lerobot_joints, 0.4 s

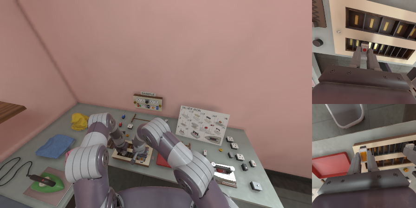R joints -45 47 19 88 0 25 56, 358 113 133, 0 0 -100, 20 98 0, 21. L joints 12 38 44 81 1 16 155, 425 269 84, 0 0 -100, -20 -98 0, 21. Torso joints 824. Base. Camera 29 4 910, 77 2 -64, 2 -100 0
{"right_j1.pos": -45.3, "right_j2.pos": 46.9, "right_j3.pos": 19.3, "right_j4.pos": 88.4, "right_j5.pos": 0.4, "right_j6.pos": 25.4, "right_j7.pos": 56.3, "right_grip.pos": 23, "left_j1.pos": 12.4, "left_j2.pos": 38.1, "left_j3.pos": 44.5, "left_j4.pos": 80.7, "left_j5.pos": 0.6, "left_j6.pos": 16.5, "left_j7.pos": 155.4, "left_grip.pos": 23, "t1.pos": 823.6, "forward.pos": 0.0, "left.pos": 0.0, "turn_left.pos": 0.0}

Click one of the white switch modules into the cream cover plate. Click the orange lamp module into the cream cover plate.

{"right_j1.pos": -45.3, "right_j2.pos": 46.9, "right_j3.pos": 19.3, "right_j4.pos": 88.4, "right_j5.pos": 0.4, "right_j6.pos": 25.4, "right_j7.pos": 56.2, "right_grip.pos": 0, "left_j1.pos": 12.5, "left_j2.pos": 40.3, "left_j3.pos": 44.8, "left_j4.pos": 79.2, "left_j5.pos": 0.6, "left_j6.pos": 15.2, "left_j7.pos": 155.4, "left_grip.pos": 0, "t1.pos": 823.7, "forward.pos": 0.2, "left.pos": 0.2, "turn_left.pos": 0.0}
